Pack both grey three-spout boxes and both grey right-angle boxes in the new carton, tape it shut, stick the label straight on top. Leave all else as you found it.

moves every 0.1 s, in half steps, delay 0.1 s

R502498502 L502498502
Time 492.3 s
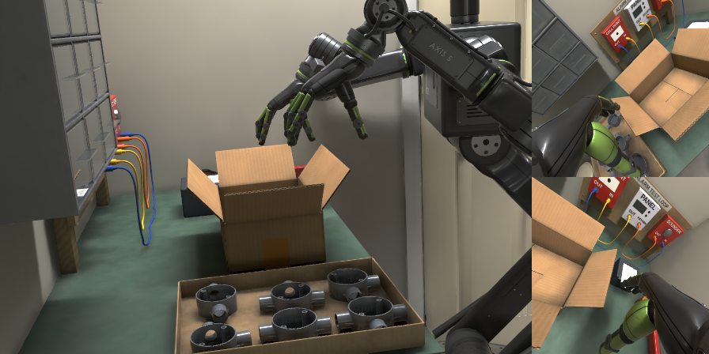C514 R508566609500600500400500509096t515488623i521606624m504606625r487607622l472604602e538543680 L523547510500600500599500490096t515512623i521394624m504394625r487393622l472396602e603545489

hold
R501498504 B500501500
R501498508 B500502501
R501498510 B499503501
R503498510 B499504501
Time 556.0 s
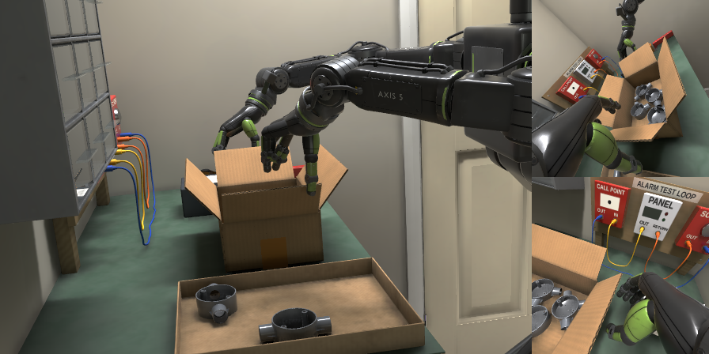C514 R479577603505591458401499487050t515514624i521579625m504579625r488580622l472582609e566531669 L507565509483598514553521418096t518508624i524394624m506394625r490459566l479461560e582530432

L500538502
L499528506
L501516504
hold
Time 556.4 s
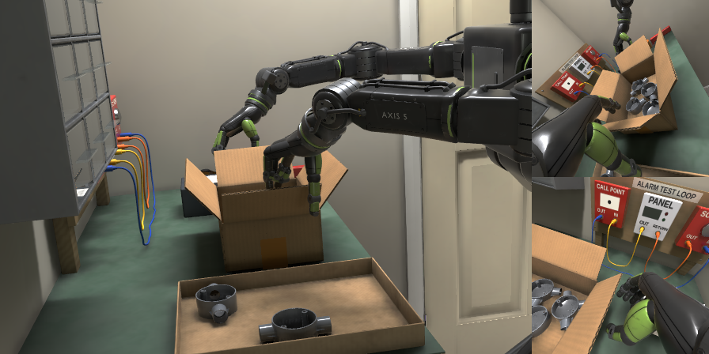C514 R479577603505591458401500487050t515514624i521579625m504579625r488580622l472582609e566531668 L507573509483598514553521418096t516512623i524394624m506394625r490459566l479461560e582533432

hold
hold
hold
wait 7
R503488490 L495486526500502502500e478490513
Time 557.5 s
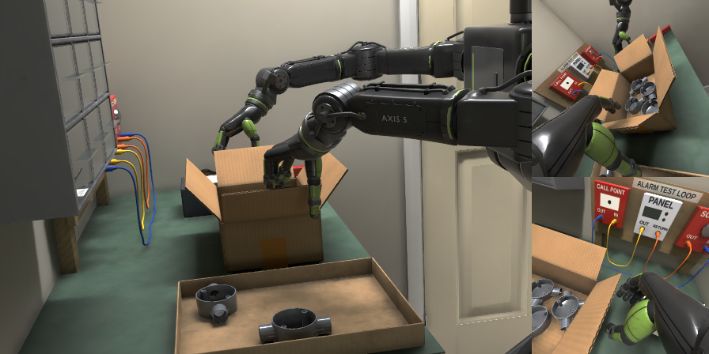C514 R479577603505591458401500487050t515514624i521579625m504579625r488580622l472582609e566531668 L507574509483598514553521418096t516512623i524394624m506394625r490459566l479461560e582533432

R503478480500502500500 L485474551e461484523
R501476476 L480468560498502502500
R503476474 L484470560498504502500
R505466460 L490464563498508504500
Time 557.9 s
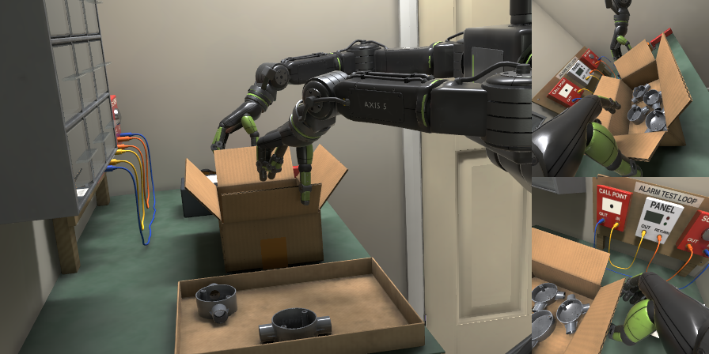C514 R479573599505591458401500488050t515514624i521579625m504579625r488580622l472582609e565530667 L503569519482598513552521417096t516513623i524394624m506394625r490459566l479461560e576531436

R509468443 L497468566497512506500
R509478429500494500500 L500476575495514505500t499499501
R510492423500488500500e468492464 L500492579493514505500
R510514425500482500500i501499500e470502464 L502510579493512507500t500497501
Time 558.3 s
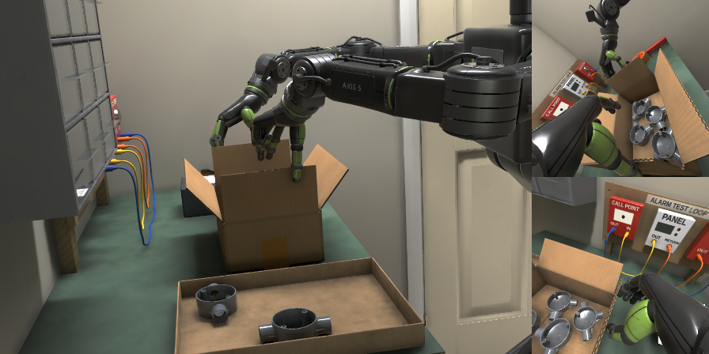C514 R480568587506591458401500486050t515514624i520580625m504579625r488580622l472582609e561527663 L502564534480597512543519412096t515515622i524394624m506394625r490459566l479461560e566528445

R509532431500478500500e472516464 L503526573493512507500t500496501
R507548444500476500500e475530462 L506542565491512507500t501494502
R505556458500476500500i501499500e482534471 L505554555489512507500t501492503
R501556474498476500500 L505560543485510504500t502491504
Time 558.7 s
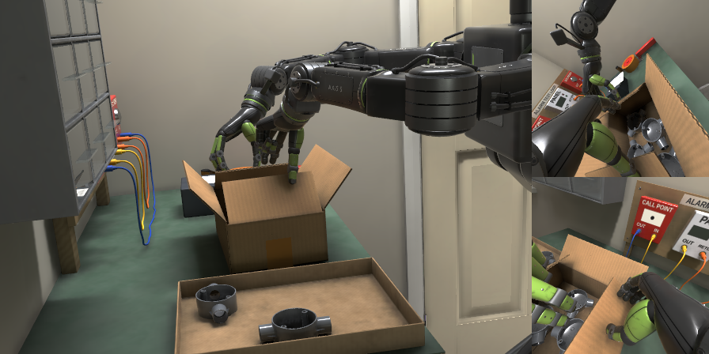C514 R482575573512591460405500470050t515514624i520579625m504579625r488580622l472582609e554529655 L502570549477597507534515407096t513517621i524394624m506394625r490459566l479461560e557528456

R500552488500478500500 L504560529484506502500t502490504
R503544494500482498500 L504558517484500500500t503491503
R502528498501488496500 L501548506484496498500
R500496502501494496500r499503501 L502528502
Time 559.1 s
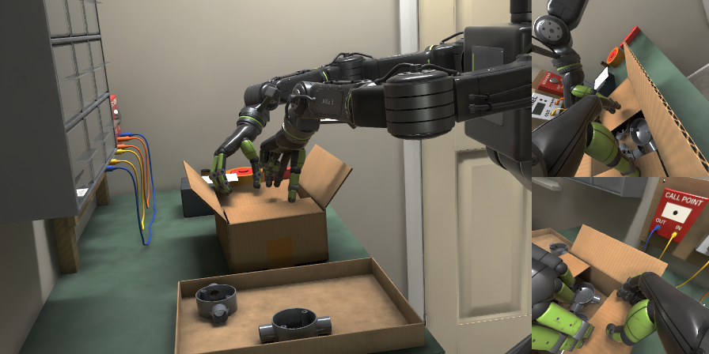C514 R481583570517591461410498457050t515514624i521579625m504579625r488578621l473582609e552536651 L503583555476597495531503405096t514511623i524394624m506394625r490459566l479461560e552531465

R500464500500498498500 Lt503496501
R496430498502502500500r499503501 Lt503497501
R491408493506506501500r500501500e489448489 Lt503498501
R478414485512512504500r500499500e484436470 L502500498500500500500t503499501
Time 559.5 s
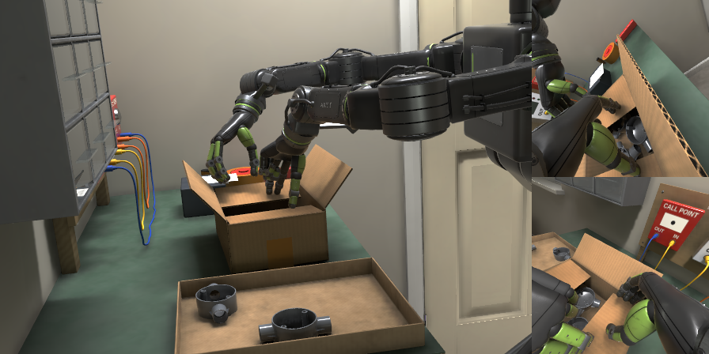C514 R480573570517591463410499456050t515514624i521579625m504579625r487581622l473582609e551533650 L503585555477597492532500405096t515509624i524394624m506394625r490459566l479461560e551531467

R463430477519518507500e478440451 Lt503500500e498496500
R447444473521520509500e469452427 Lt502501500
R433458471517518508500e469462413 Lt502501500
R425480472511510506500 Lt502502500
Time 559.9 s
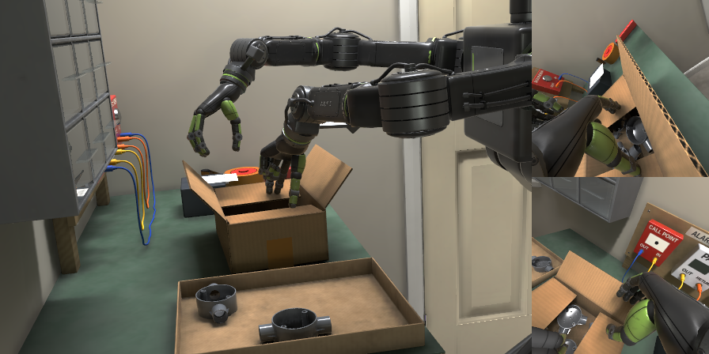C514 R470559566509596474405500468050t515514624i521579625m504579625r487580622l473582609e547520640 L503585555477597492531500405096t515509624i524395624m506394625r490459566l479461560e551530467

R425500474506504503500 Lt502502499
R448532483 Lt502503499
R479556493 Lt502503499
R496560501 L502500498t501503499
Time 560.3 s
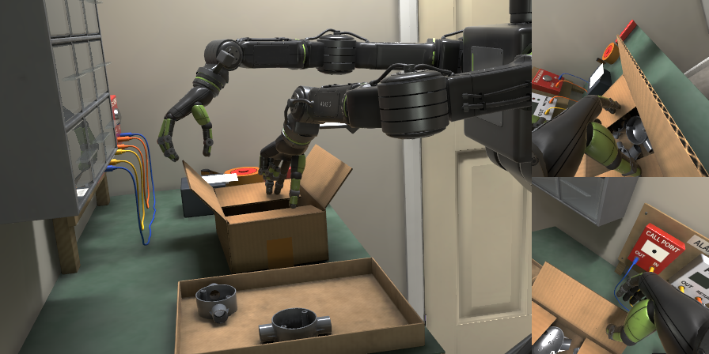C514 R456562561507597477404500471050t515514624i521579625m504579625r487580622l473582609e541521621 L502585555477597493531500405096t516510623i524394624m506394625r490459566l479461560e550531467

R503548504 Lt501503499i500501500
R506526503 Li500502500
R504508501 Lt501502499i500503501
R502500500 Li500504501
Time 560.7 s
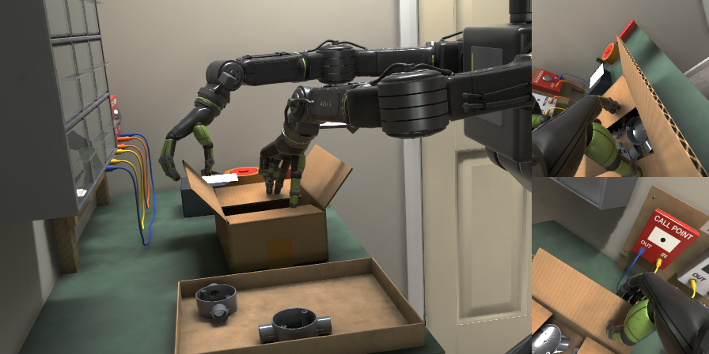C514 R456571561507597477404500471050t515514624i521579625m504579625r487580622l473582609e541526621 L503585555477597492531500405096t516512623i524395624m506394625r490459566l479461560e551531467

Li500505502
Lt503501499i500506502
Lt503499500i500507502
Lt503497500
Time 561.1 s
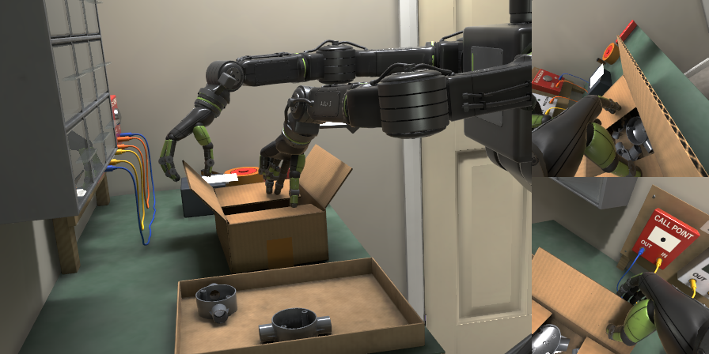C514 R456571561507597477404500471050t515514624i521579625m504579625r487580622l473582609e541527621 L503585555477597493531500405096t516513622i523398625m506394625r490459566l479461560e551530467

R504496499 Lt503496501i500505501
Lt500496501i500504501
Lt502497501
Lt500497501i500503501
Lt503497501
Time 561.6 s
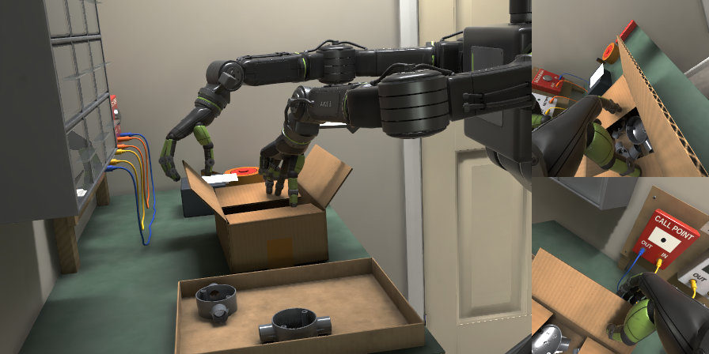C514 R456571561507597477404500471050t515514624i521579625m504579625r487580622l473582609e541526621 L503585555477597492531500405096t516511622i523402626m506394625r490459566l479461560e551530467

Lt502497501
Lt501497501
Lt503498501i500502500
Lt502498501i500501500
Lt501498500
Lt503498500
hold
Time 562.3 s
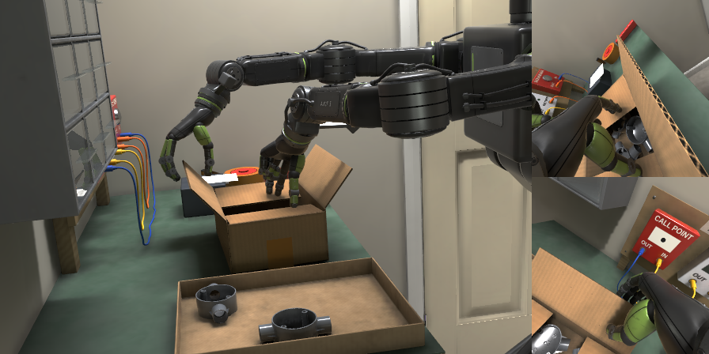C514 R456571561507597477404500471050t515514624i521579625m504579625r487580622l473582609e541526621 L503585555477597492531500405096t517511622i523402626m506394625r490459566l479461560e551530467

Li501500500
R506498499 Lt501498501
R521494493500496500500 Lt502498501
R536486490500492500500 Lt500498501
R547480492500490500500e506484533 Lt501498500
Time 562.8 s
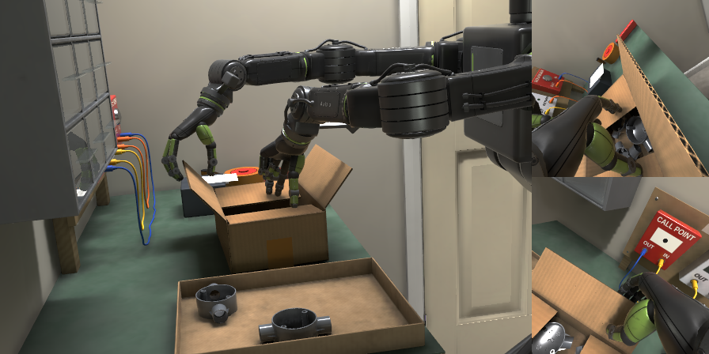C514 R459571560507597477405500469050t515514624i521579625m504579625r487580622l473582609e541526623 L502585555477597492531500405096t518510623i523402626m506394625r490459566l479461560e551530467

R557476497500492500500e510478544
R562476504500494498500e512482546
R563482512501492494500e514484544
R560492518504488488500i499497500e512494534 Lt501498501
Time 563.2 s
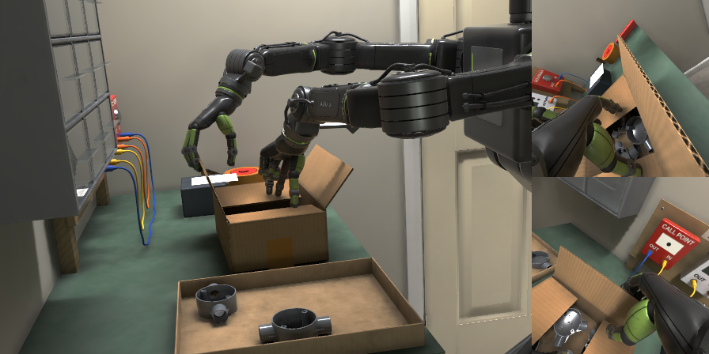C514 R471566560509597478407500464052t515514624i521582625m504580625r487580622l473582609e544522633 L503585555477597492531500405096t518510622i524402626m506394625r490459566l479461560e551530467

R555506523506484485500i499496500e509502525 Lt499498501i499500500
R547520528506480483500i500495500 Lt501498501
R536530533508478483500i500494500 Lt500498500
R522532531508480485500 Lt501499500
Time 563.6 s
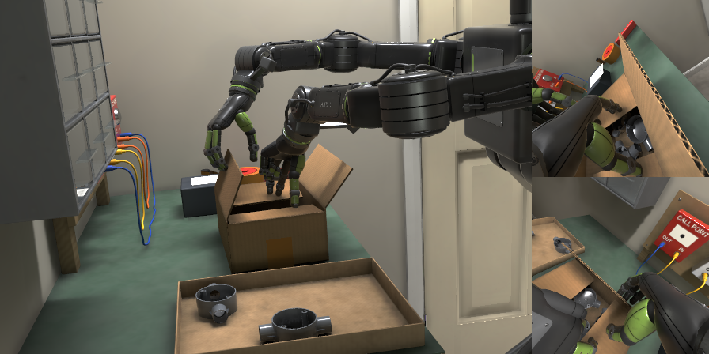C514 R482568565521596484412512453052t515514624i521582625m504581625r487580622l473582609e546521640 L503585555477597492531500405096t519509623i523401626m506394625r490459566l479461560e551531467

R515530526508486487500i499494500m500498500 Lt500499500
R508520515505492493500i499494500m500497500
Rm499496500 Lt499499500
R503506504 Lt500499500
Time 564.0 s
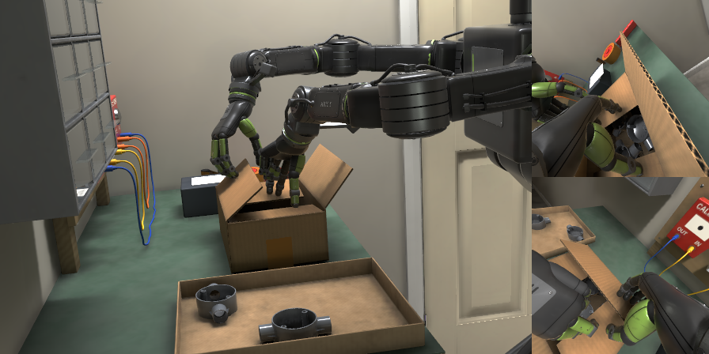C514 R484572569529595489418518445051t515514624i521580626m504581625r487580622l473582609e546524640 L503585555477597492531500405096t519509622i523401626m506394625r490459566l479461560e551531467

Ri500495499m499496500 Lt498499501
hold
Lt501499500
Ri500496500m500496500 Lt500499500
hold
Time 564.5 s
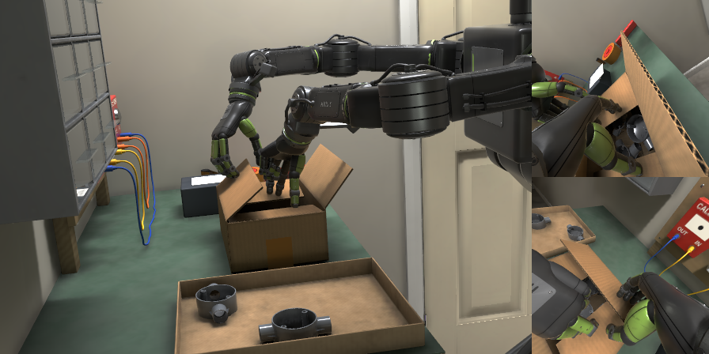C514 R485572569529595489418519446050t515514624i521578625m504580625r487580622l473582609e546524640 L503585555477597492531500405096t518509623i523401626m506394625r490459566l479461560e551531467

Ri500497500 Lt501499500
Rm500496500 Lt500499500i500501500
Ri500498500 Lt501499500
Lt498494503i500503501m500504500
L507482493t497484503i500511500m500512500
Ri500499500 L514458488t496485502i500510500m500512500
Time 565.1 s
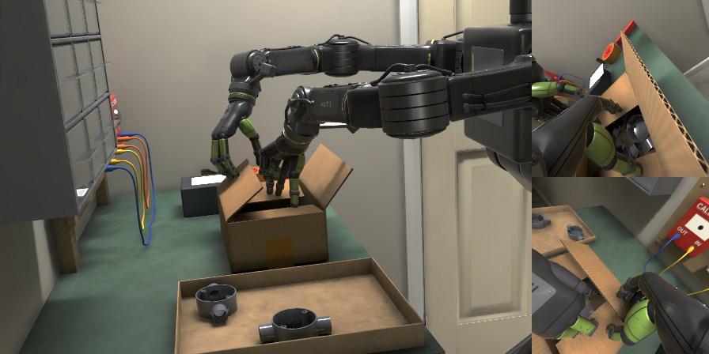C514 R485572569529595489418519446049t515514624i521578625m504579625r487580622l473582609e546524640 L503585555477597492531500405093t518507624i523402626m506397625r490459566l479461560e551531467

R505512505506492499500m500497500 L525434481502492498500i501507499m500512500
R511522509510480499500 L533420476505484495500t500493499i501507499m500512500e518456470
R511528509514464504500i500501500 L538414469507470489500t500491499i500509499m500512500
R507530509515452508500 L543424465508456483500t500497500i500501500m500502500
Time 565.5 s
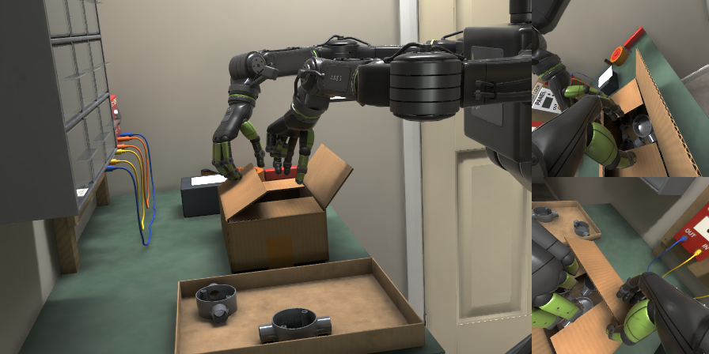C514 R486574570529596496424520438049t515514624i521578625m504578625r487580622l473582609e546525640 L509570550480598493540501408062t515492625i524415626m506414625r490459566l479461560e553524462

R503530506513446512500m500499500 L549436464510448481500t501477497i499510499m500511498r500500498l500500498
R499524504508442513500 L551446464514446482500t500499500i500501500m500502500r500501500l501500500
R496520503502440514500m500502500 L556468469516446484500t501483497i499511499m500511498r500500499l500500499
R493518505498440512500m500503500 L564492472516448484500t500507501i500499500m500500501r500500501l500500501e528488467
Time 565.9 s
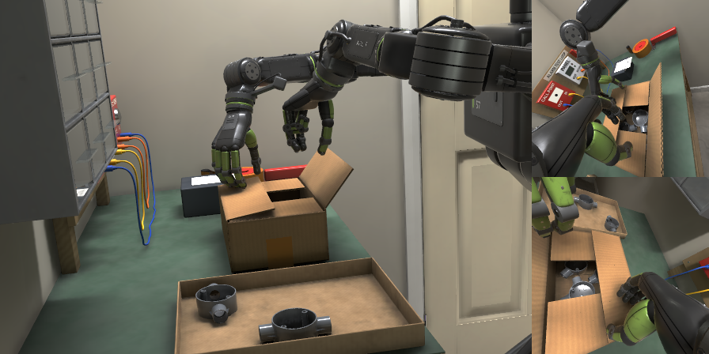C514 R485578572517598513453519414049t515514624i521579625m504576625r487580622l473582609e545528636 L520558542495600498572502430043t515480624i523422625m506422625r490460565l479461559e559516454

R493516507495448509500 L560514475518450484500
R493514505495460507500 L545530478520454486500
R496512503498476504500m500502500 L521548480517464490500
Rm500503501 L498560486513474494500
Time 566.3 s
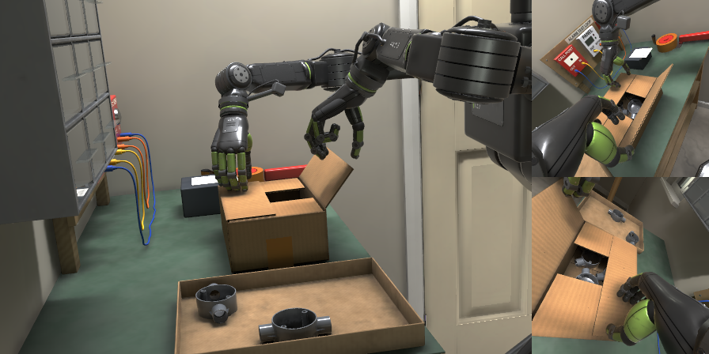C514 R483580572505599512485513402049t515514624i521579625m504577625r487580622l473582609e543532632 L531562537504599512592501460047t515484625i523422625m506422625r490460566l478461560e565517447

R500510502502498500500i500499501m500503501 L487556490511484495500
L489546493508488497500
Rm500504501 L495526495
R501510504i500501500
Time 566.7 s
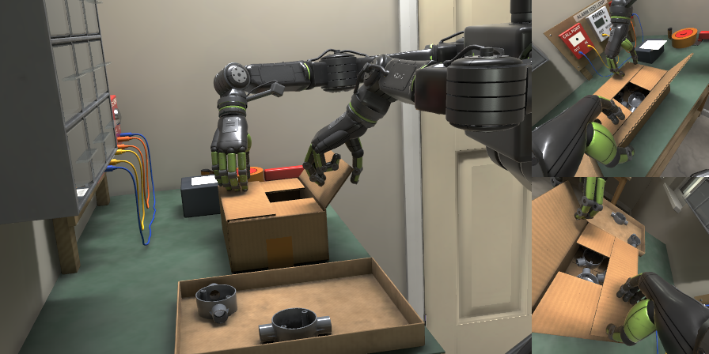C514 R482580572505599511487512402049t515514624i521578626m504578625r487580622l473582609e543533631 L529574535505598520596501472047t515484625i523422625m506422625r490460566l478461560e567525444

L500500502500500500500
Rm500504501
L502498502
Ri501501500
L498492500
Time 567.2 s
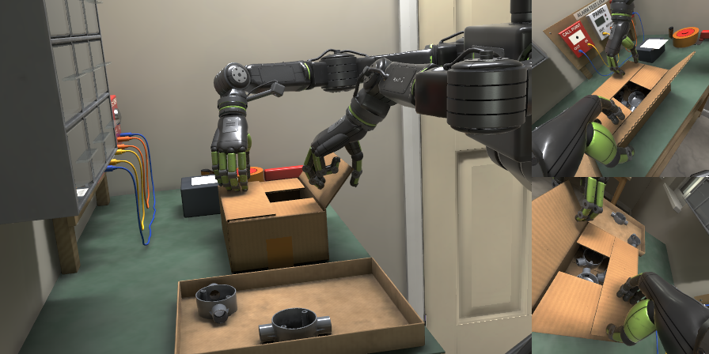C514 R483580572505599511487512402050t515514624i521579626m504579625r487580622l473582609e543533632 L529574535505598520596501472047t515484625i523422625m506422625r490460566l478461560e567526443

L488480500e498484504
Ri500501500 L474470499500502500500
Rm499503501 L460464497
Ri500501500 L450466496500502500500t499500500
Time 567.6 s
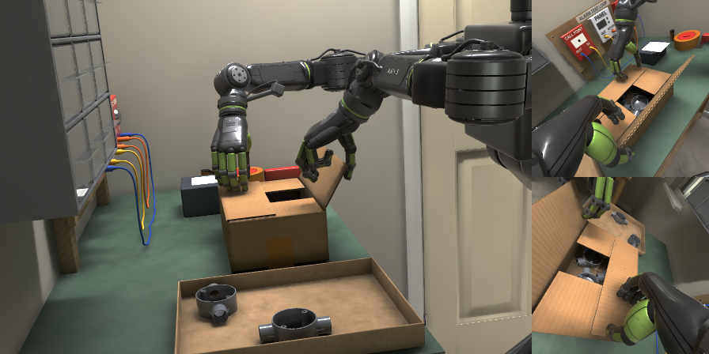C514 R483580572505599511487512402050t515514624i521579625m504579625r487580622l473582609e543532632 L525570535506598520596500471048t516485625i523422625m506422625r490460566l478461560e567524444

L442472495501504504500
L438486494501506506500
L439500492501510504500t499497499
Rm500503502 L440512494501514504500t499495499
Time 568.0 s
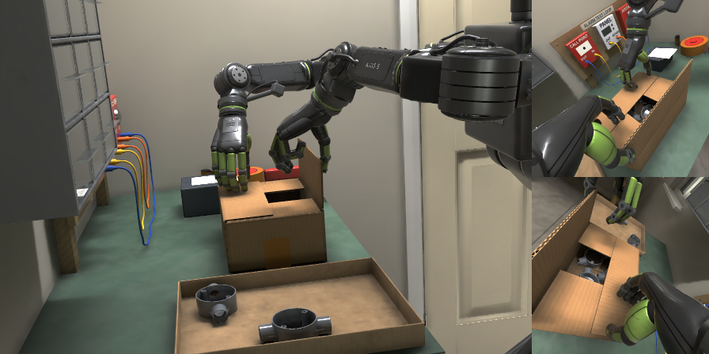C514 R482580572504599511487512402051t515514624i521580625m503580625r487580622l473582609e543532632 L512565533504598521595503468052t516489625i523422625m506422625r490460566l478461560e565523445

L444524495501520504500t498494499
Rm501502502 L452534496502526500500t498494500
L458542495500530498500t497493500
Ri500499500 L468548496501530496500t496492500e484524518
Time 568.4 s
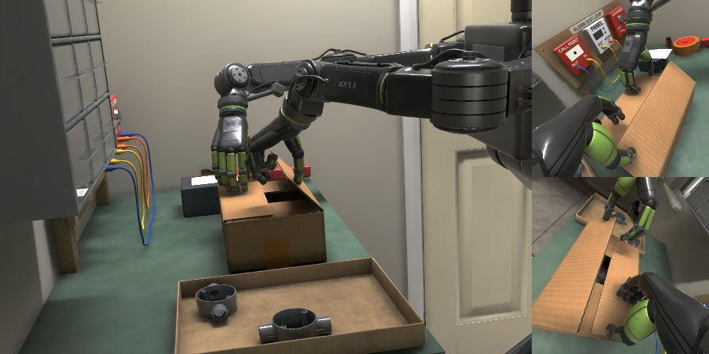C514 R482580572504599511487512402051t515514624i521580625m503580625r487580622l473582609e543532632 L500571532507597521588504452051t518488624i523422625m506422625r490460566l478461560e563527448

Re499498496 L478548497501524494500
L486542498501516496500t493493499
L494532499500508498500t493494499
L502524500498504500500t494495499
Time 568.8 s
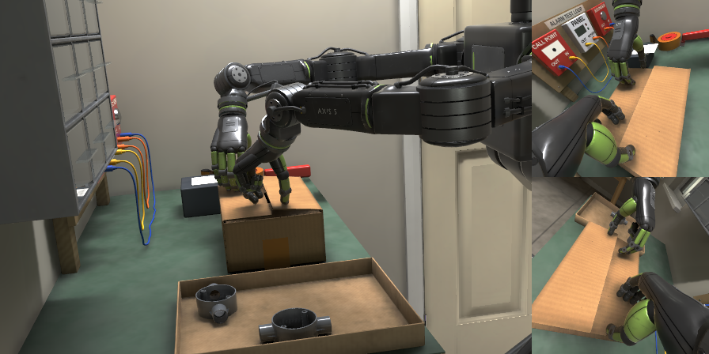C514 R482580572504599511487512402050t515514624i521579625m504579625r487580622l473582609e543532632 L496579532515597520580501439046t516483624i523422625m506422625r490460566l478461560e560531452

Lt495497499
Lt496498500m500498501
Lt497500500
Rm501502501
R502502502t500498500i500502500m501505501r500502500l500502500 Lt498501500
R502486502 Lt499502500m500497501
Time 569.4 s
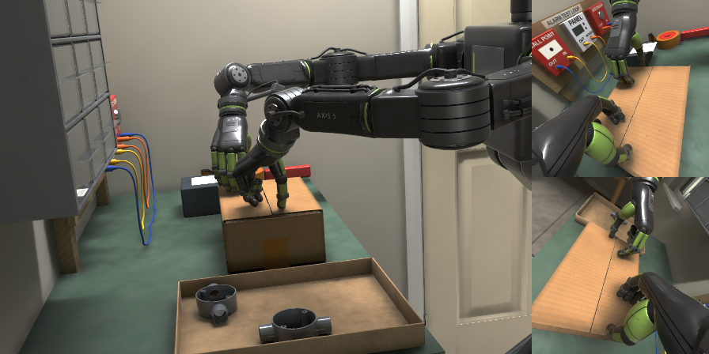C514 R482580572504599511487512402050t515514624i521579625m504580625r487580622l473582609e543532632 L496580532514597520579501439044t513481624i523422625m506423625r490460566l478461560e559532452

R503464510506506497500 Lt499503500
R506440531511522493500m500500499 L506510499
R511434554516540488500m500498499 Lt500503501m500495502
R513440574520556484500m499498499 Lt500504501
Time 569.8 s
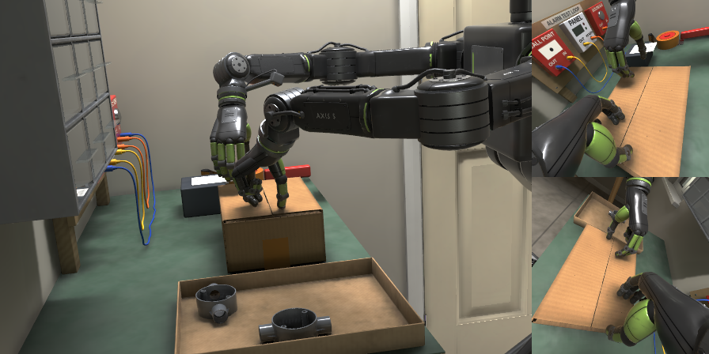C514 R483573576508598516480517403055t515512624i521581625m505584626r487582622l473584609e544527633 L495580532514597520579501438044t513482624i523422625m506424624r490460566l478461560e559532452

R515450585524564483500 Lt500505501m500495502
R517456589524568485500m500499500e525454542 Lm500494502
R517462589522570489500e527456542 Lt500505500
R517466589519570492500 Lt501505500
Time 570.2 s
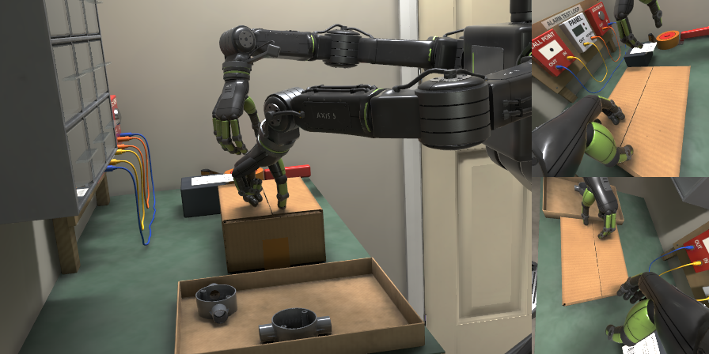C514 R487562594528593523443536426054t515512624i521581625m504582625r487582622l473584609e548517643 L495580532514597520579501438045t514483625i523422625m507424625r490460566l478461560e560532452

R517474587519570494500 Lt501505500m500493502
R517482589518572498500
R517488589518572500500 Lm499493502
R519496589516572502500e533484541 Lm499492502
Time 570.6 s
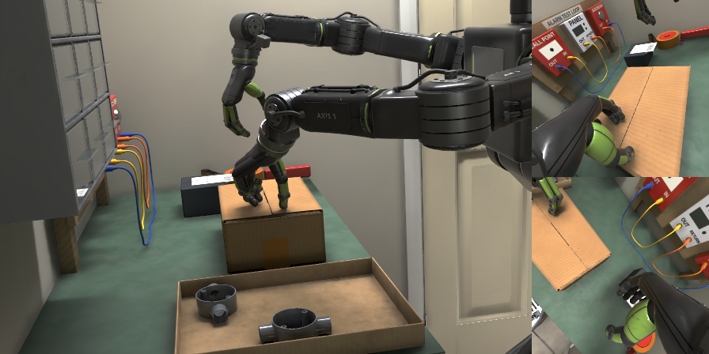C514 R491556613543589516416545472054t515512624i521581625m504582625r487582622l473584609e555512653 L495580532513597520579501439048t515485624i523422625m507423625r490460566l478461560e560532452

R519504587515570506500
R519512587515570510500
R521520587515572512500 Lm500492502
R523528588512570514500 Lt501502500
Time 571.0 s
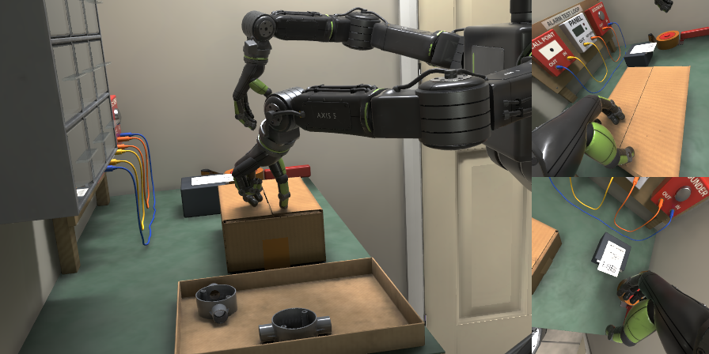C514 R495557633543590502413542525054t515512624i521581625m504582625r487582622l473584609e563510662 L496580532513597520579501438049t515486624i523422625m506422625r490460566l478461560e560532452

R523534590512570518500
R523540588512570520500e540514537
R525546586512570520500 Lm500491502
R525548586513568524500
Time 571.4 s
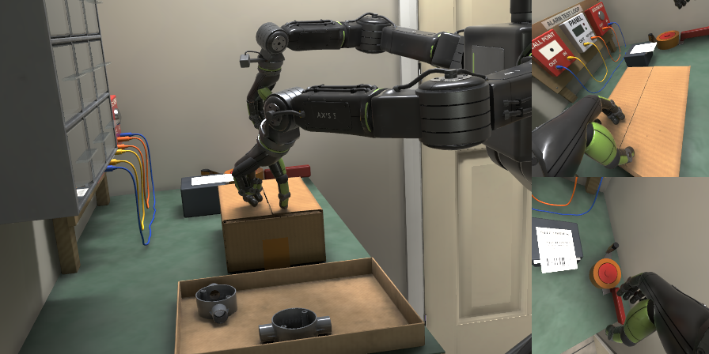C514 R499565652529595490434527570054t515512624i521581625m504582625r487582622l473584609e572513672 L496580532513597519579501439049t515486624i523422625m506422625r490460566l478461560e560532452

R524548580513564524500 Lt501501501
R520542565509552521500
R514530546506538517500
R507514521503518508500 Lt501501500
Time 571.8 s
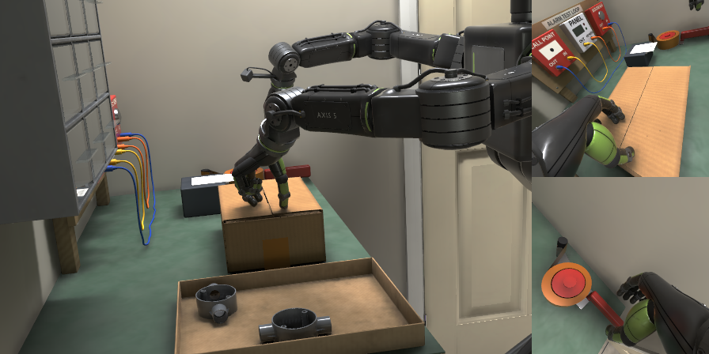C514 R503575669507599489470512595054t515512624i521581625m504582625r487582622l473584609e580519678 L495580532513597519579501439049t515486625i523422625m506421625r490460566l478461560e560532452

hold
hold
Lt501500500
hold
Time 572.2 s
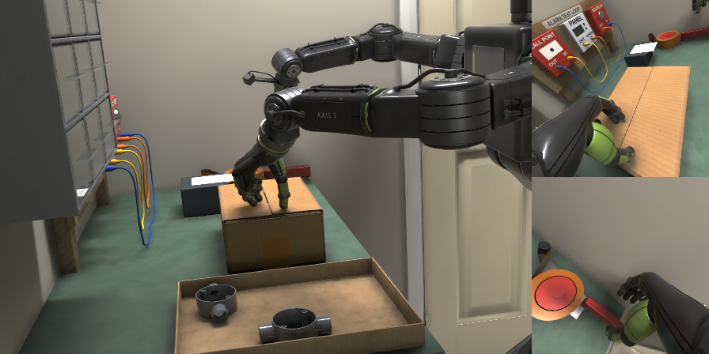C514 R504578672502599490478510597054t515512624i521581625m504582625r487582622l473584609e581520679 L495580532513597519579501439049t515486625i523422625m506421625r490460566l478461560e560532452

hold
R498498498
Lm499493502
hold
Lt501499500
hold
R502510498t500505500i500495500m500495500r500495500l500495500
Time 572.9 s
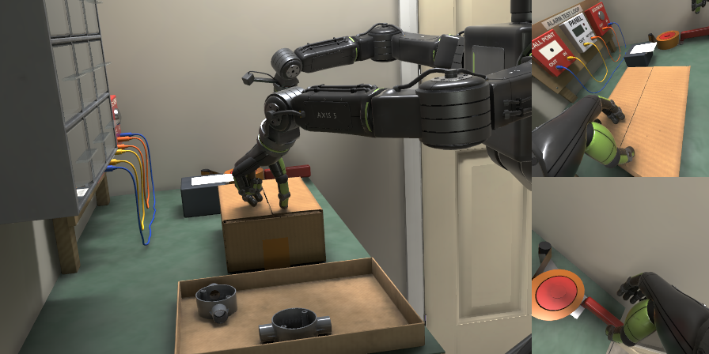C514 R503578672502599490478510597054t515512624i521581625m504582625r487582622l473584609e581520679 L496580532513597519579501438049t515486625i523422625m506421625r490460566l478461560e560532452

R502540502 Lm500494502
R501566504t500505500i500495500m500495500r500495500l500495500e498514500
R501576506500498500500t500504500i500495500m500495500r500495500l500495500e492514497
R501570504t500504500i500495500m500495500r500494500l500495500 Lt501499499
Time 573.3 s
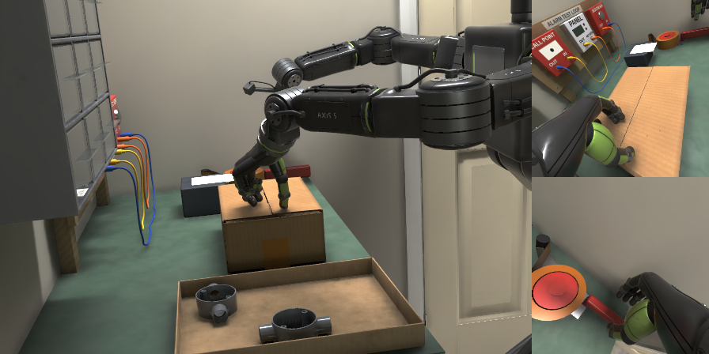C514 R504586673502599490478510597045t515517624i521576625m504577625r487577622l473579609e580522679 L496580532513597519579502438049t515485625i523422625m506421625r490460566l478461560e560532452

R502562502t500504500i500495500m500495500r500494500l500495500 Lt501498499
R502554502t500504500i500495500m500495500r500494500l500495500
R502548500t500504500i500495500m500495500r500494500l500495500
R502536498t500504500i500495500m500495500r500494500l500495500
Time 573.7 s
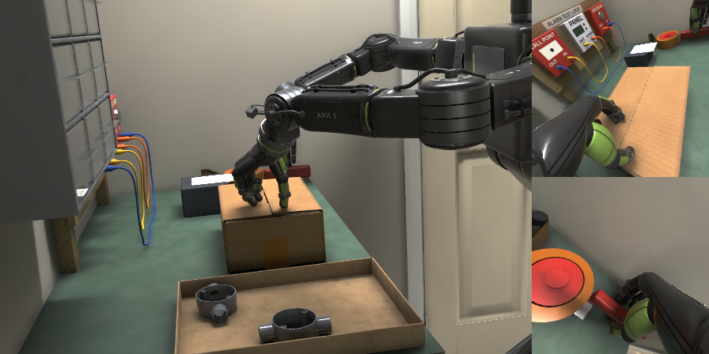C514 R504601674503599490477511597033t515521624i521570625m504570625r487569622l473572609e578526678 L495580532513597519579502439049t516486624i523422625m506421625r490460566l478461560e560532452

R500518498t500504500i500495500m500495500r500494500l500495500
R500502500t500504500i500495500m500495500r500494500l500495500
Rt499504500i500495500m500495500r500494500l500495500 Lt500497501m500495502
Rt499505500i500494500m500495500r500494500l500495500
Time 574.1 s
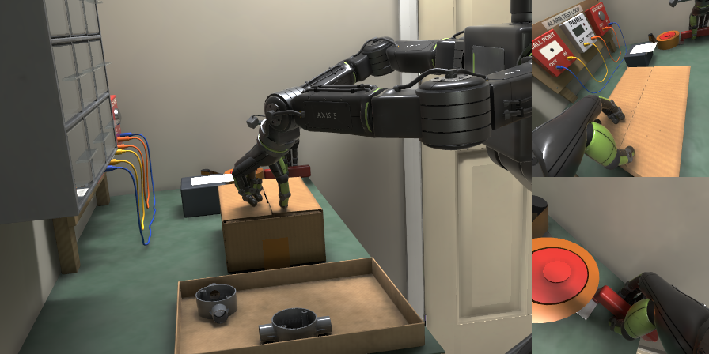C514 R504606674503599490476511597022t516526624i521564626m504564625r487561622l473566609e577528677 L495580532513597519579502439049t516485624i523422625m506421625r490460566l478461560e560532452

Rt499500500i500499500m500495500r500494500l500495500 Lm500495501
Rt500502499i500498499m500499499r500498499l500494500
Rt501518495i499490497m500497498r501497499
R506498497t504535486i499482493m500493496r501496498
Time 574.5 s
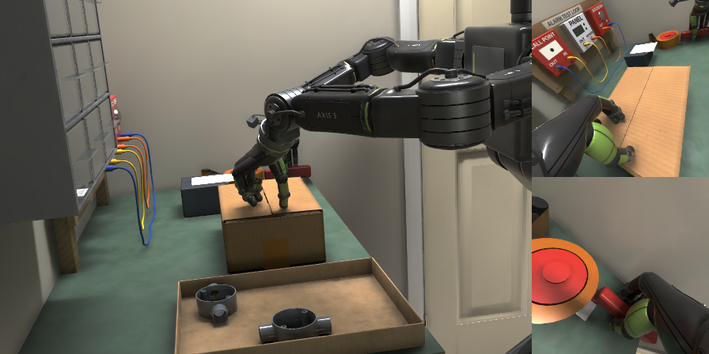C514 R504606674502599490476511597020t515525625i521561626m504559626r487556622l473559609e577528677 L495580532513597519579501439049t516485625i523422625m506421625r490460566l478461560e560532452

R518498498t506547475i498474488m500488494r501493497 Lt499498500
R530496500502500500500t505545476
R542496499i497473488
R549496496t504544477
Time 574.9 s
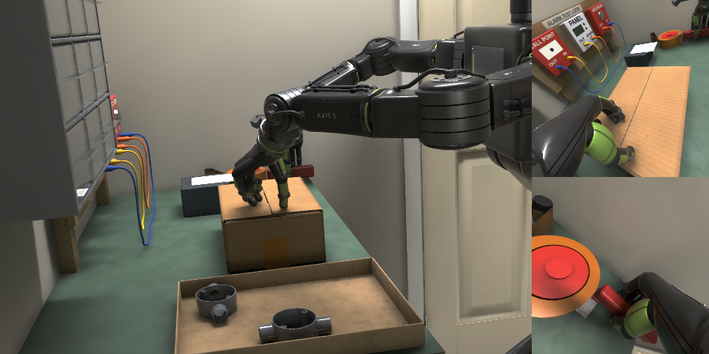C514 R507606674503599490476510597015t517530624i523561626m504559624r487556622l473556609e580528679 L495580532513597519579501439049t515485625i523422625m506421625r490460566l478461560e560532452

R553496497i497472487
R551496496 Lt499497499
R551498498 Lm500496502
R551498498
